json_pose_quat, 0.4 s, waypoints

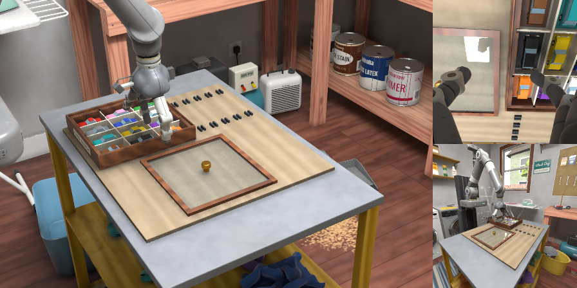R 525 7 105, 0 1 -100, 2 100 1, 94, tips 0 -66 176, 30 122 160, 0 51 178, -30 124 157. Base. Camera -33 -1313 914, 42 74 -52, 86 -51 -4
{"arm": {"position": [0.525, 0.007, 0.105], "rotation": [0.000, -0.008, -1.000, -0.003], "gripper": 0.094, "thumb": [0.000, -0.066, 0.176], "index": [0.030, 0.122, 0.160], "middle": [0.000, 0.051, 0.178], "ring": [-0.030, 0.124, 0.157]}, "base": [0.000, 0.000, 0.000]}

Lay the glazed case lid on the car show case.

{"arm": {"position": [0.575, -0.105, 0.105], "rotation": [-0.003, -0.003, -1.000, -0.001], "gripper": 0.062, "thumb": [0.000, -0.051, 0.176], "index": [0.030, 0.125, 0.157], "middle": [0.000, 0.032, 0.178]}}
